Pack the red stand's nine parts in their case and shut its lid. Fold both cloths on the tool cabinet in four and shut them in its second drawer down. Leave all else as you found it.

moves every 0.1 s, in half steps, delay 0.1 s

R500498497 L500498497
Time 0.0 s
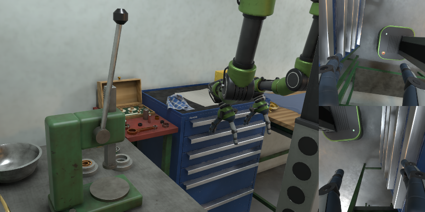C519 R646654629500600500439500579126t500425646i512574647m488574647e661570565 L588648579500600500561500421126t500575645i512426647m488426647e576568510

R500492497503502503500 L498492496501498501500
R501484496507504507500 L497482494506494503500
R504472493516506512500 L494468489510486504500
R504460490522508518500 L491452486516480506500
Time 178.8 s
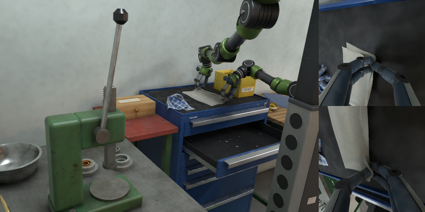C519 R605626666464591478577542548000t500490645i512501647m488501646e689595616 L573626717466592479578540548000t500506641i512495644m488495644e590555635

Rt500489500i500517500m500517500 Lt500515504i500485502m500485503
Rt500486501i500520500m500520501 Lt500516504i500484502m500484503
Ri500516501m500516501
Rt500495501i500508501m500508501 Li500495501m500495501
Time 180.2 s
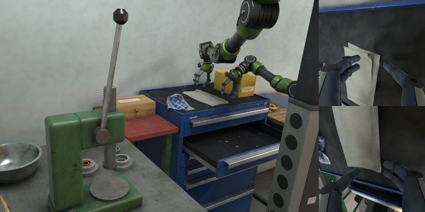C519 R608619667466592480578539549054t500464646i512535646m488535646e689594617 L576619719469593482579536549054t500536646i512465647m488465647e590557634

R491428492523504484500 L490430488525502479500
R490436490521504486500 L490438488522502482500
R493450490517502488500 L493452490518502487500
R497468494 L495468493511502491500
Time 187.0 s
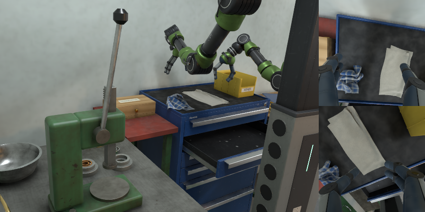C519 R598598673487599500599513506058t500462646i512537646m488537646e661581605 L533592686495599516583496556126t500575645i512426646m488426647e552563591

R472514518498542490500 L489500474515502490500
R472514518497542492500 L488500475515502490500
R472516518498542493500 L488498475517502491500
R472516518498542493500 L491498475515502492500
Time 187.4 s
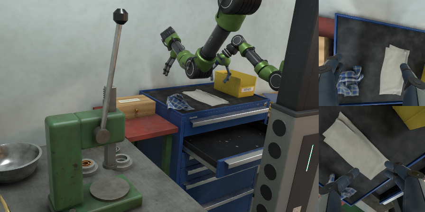C519 R594601677493600501598507483058t500462646i512537646m488537646e658581605 L531592682500597524583486554126t500575645i512426646m488426647e551567585

R474516517498540490500 L491498475515502492500
R474514517498540490500 L491498475514504491500
R476512514498534493500 L489498479512504492500
R482510511500528494500 L492500482510502493500
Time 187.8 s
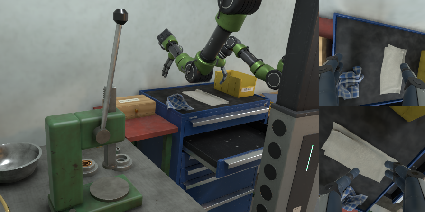C519 R590604680498600500592502461058t500462646i512537646m488537646e655580607 L529592679505595532583478552126t500575645i512426646m488426647e550570579

R489506506500518497500
hold
hold
hold
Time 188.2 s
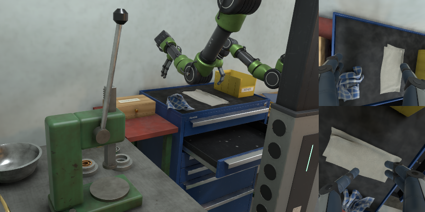C519 R588605681500600500588500452058t500462646i512537646m488537646e653579608 L528592677508593535583474550126t500575645i512426646m488426647e550571577

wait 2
R503498500
R504498501 B500502500
R509498503 B499503501
R512498505 B499504501
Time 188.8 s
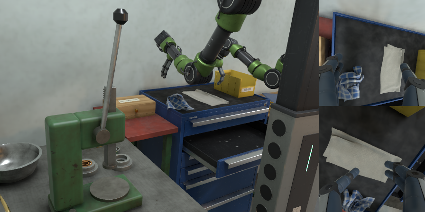C519 R588605681500600500588500452058t500462646i512537646m488537646e653579608 L528592677508593535583474550126t500575645i512426646m488426647e549571577

R514498505 B499505502
R519498509500502500500 B499507502
R520500511 B498507502
R523500513 B498508502
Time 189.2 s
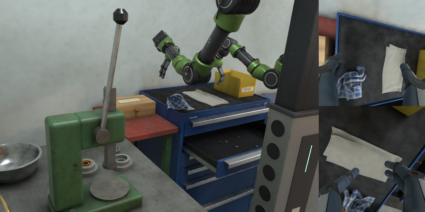C519 R587605681500600500588500452058t500462646i512537646m488537646e651579607 L525592675508593535582474551126t500575645i512426646m488426647e547571575

R527500515 B498509503
R530498517500502500500 B498511503
R533498520 B498511503
R533498520 B498512503
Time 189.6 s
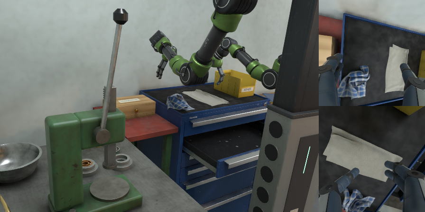C519 R587605680500600500588500452058t500462646i512537646m488537646e649579605 L521592671507593535582474551126t500575645i512426646m488426647e544571572

R538498521500502500500 B497513504
R541498524 B497514504
R543498524 B497514504
R545498525501502499500 B497514504
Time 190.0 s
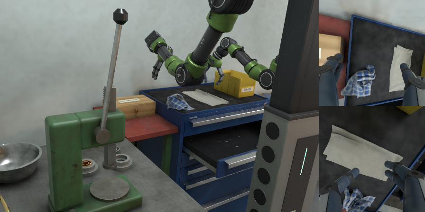C519 R586605680500600499588500452058t500462646i512537646m488537646e645579603 L515592666507593535581474552126t500575645i512426646m488426647e539571567

R545500528 B497515504
R546498529500504500500 B497516504
R546498529 B496516504
R548498528500504500500 B496516505
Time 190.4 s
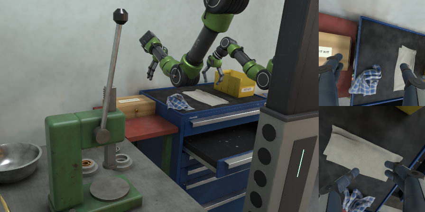C519 R586605680500600500588500452058t500462646i512537646m488537646e641579600 L508592661507593535581474553126t500575645i512426646m488426647e533571562

R551498528 B496516505
R549498529 B497516505
R551498531500502500500 B497516504
R549500532 B497517504
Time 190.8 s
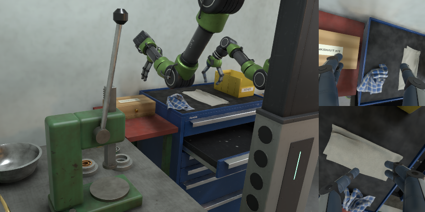C519 R586605680500600500588500452058t500462646i512537646m488537646e636579598 L500592654506593535580474555126t500575645i512426646m488426647e527571556

R549500529500504500500 B496516505
R548498528 B496516505
R549498526 B497516504
R548498528501502499500 B497515504
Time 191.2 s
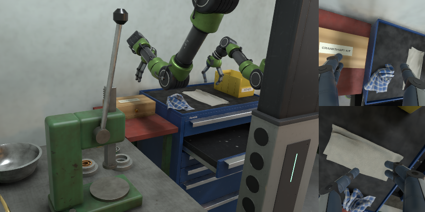C519 R586605680500600499588500452058t500462646i512537646m488537646e631578596 L492592648506593535579474556126t500575645i512426646m488426647e521571550

R545498528 B497514504
R545498528500502500500 B497514504
R543498527500504500500 B497514504
R541500524 B497513504
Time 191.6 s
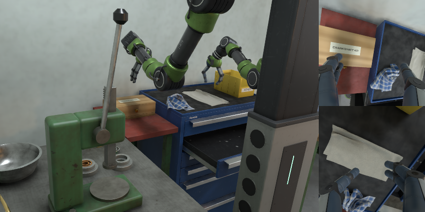C519 R586605680500600500588500452058t500462646i512537646m488537646e627577594 L486592643505593535578474557126t500575645i512426646m488426647e516571545

R538498521 B497512503
R536498520 B498511503
R535498519500502500500 B498511503
R530500517 B498510503
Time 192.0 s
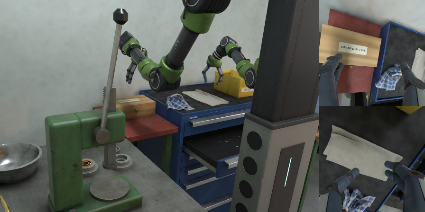C519 R586605680500600500588500452058t500462646i512537646m488537646e624577593 L481592638505593535578474557126t500575645i512426646m488426647e511571540

R526500516 B498508502
R523498513 B498507502
R522498512 B499506502
R520498508501502501500 B499505502
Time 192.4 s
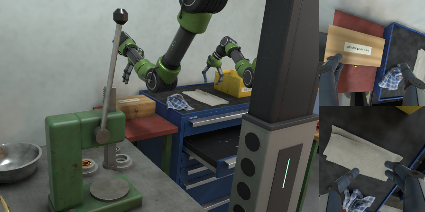C519 R586605680500600500588500452058t500462646i512537646m488537646e621576592 L477592634504593535577474558126t500575645i512426646m488426647e508571537

R516498506 B499504501
R512500505 B499503501
R509498503 B500502501
hold
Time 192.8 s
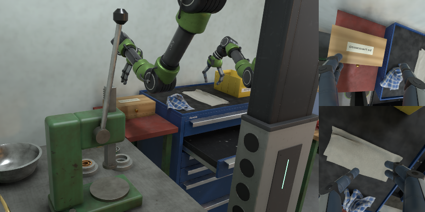C519 R586605681500600500588500452058t500462646i512537646m488537646e620576591 L475592633504593535577474558126t500575645i512426646m488426647e507571535

hold
hold
hold
hold
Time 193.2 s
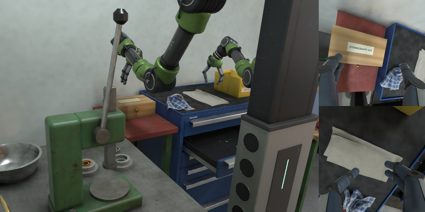C519 R587605681500600500588500452058t500462646i512537646m488537646e620576592 L475592633504593535577474558126t500575645i512426646m488426647e506571535

hold
R499502499500504500500 L516500504504500498500
R494508500500510500500 L536500511511498497500
R492518503500518500500 L563502520518498492500
R490524505500524500500 L583504528525496491500
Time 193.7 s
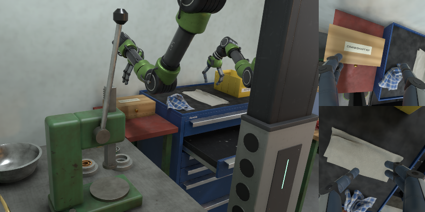C519 R586606681500600500586500449058t500462646i512537646m488537646e620576591 L478593634505592538577472558126t500575645i512426646m488426647e507572534

R487526505500528500500 L597504533529496489500
R486528506500530500500 L603506536531496488500
R486528506501530499500 L605506534532496486500
R486530506501530499500 L605506534532496486500
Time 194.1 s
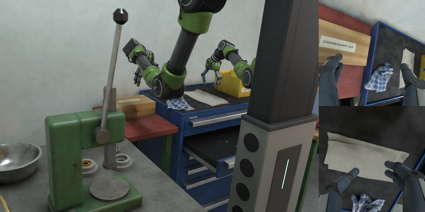C519 R584610682500600499577500436058t500462646i512537646m488537646e619576590 L494593640510585552573459554126t500575645i512426646m488426647e515576529

R486530506501530499500 L606506536533496487500
R486530506500530500500 L606506536533496487500
R486528506500530500500 L606506536533496487500
R486528506500530500500 L602506534531496488500
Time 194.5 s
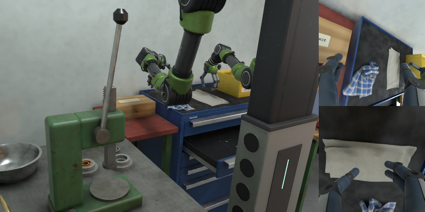C519 R582615684500600499566499425058t500462646i512537646m488537646e618577589 L511594646514574566569445547126t500575645i512426646m488426647e522580523

R487524505501526499500 L589506531526496489500
R489518503501520499500 L570504524522498491500
R493510502 L544502514
R496504499 L523500505
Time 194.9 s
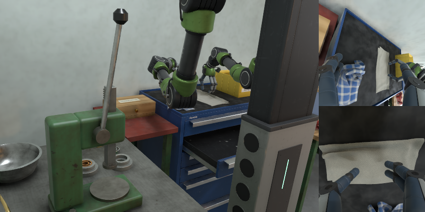C519 R580619685500600499555499416058t500462646i512537646m488537646e617576589 L524595652517563576564435540126t500575645i512426646m488426647e527582520

hold
hold
hold
hold
R500504497500502500500
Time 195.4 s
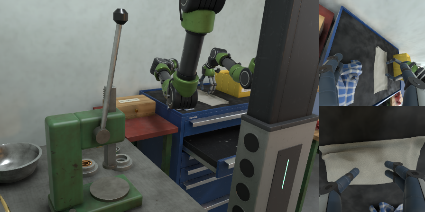C519 R580620685501600499554499416058t500462646i512537646m488537646e616576589 L526595652518561577564433538126t500575645i512426646m488426647e528582519

R499512499
R499522499
R499528499
R500532500501500501500
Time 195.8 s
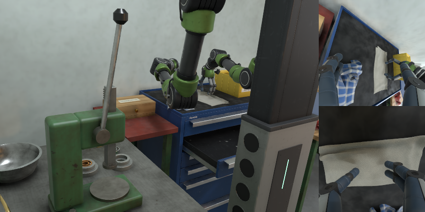C519 R580622685501600499553499415058t500462646i512537646m488537646e616577589 L526595652518561577564433538126t500575645i512426646m488426647e528582519

R501534499
R501530499
R500524497
R500514497
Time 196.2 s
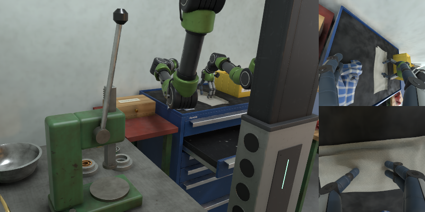C519 R580628685500600499553499415058t500462646i512537646m488537646e617577589 L526595652518561577564433538126t500575645i512426646m488426647e528582519

hold
hold
hold
Rt500505500i500495500m500495500
hold
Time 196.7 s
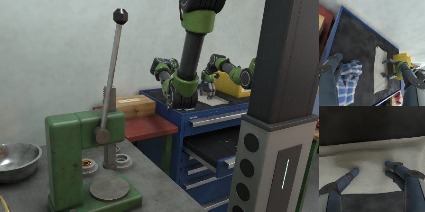C519 R580629685500600500553500415058t500462645i512537646m488537646e617577588 L526595652518561577564433538126t500575645i512426646m488426647e528582519

Rt500505500
Rt500505500i500495500m500495500
Rt500505500i500495500m500495500
Rt500505500
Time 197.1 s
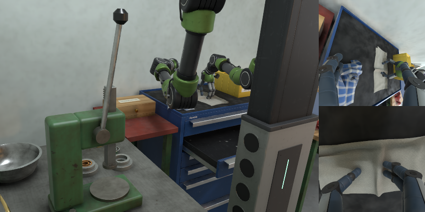C519 R580628685500600500553500415047t500468646i512532646m488532646e617577588 L526595652518561577564433538126t500575645i512426646m488426647e528582519

Rt500505500i500495500m500495500
Rt500505500i500495500m500495500
Rt500505500
Rt500505500i500495500m500495500
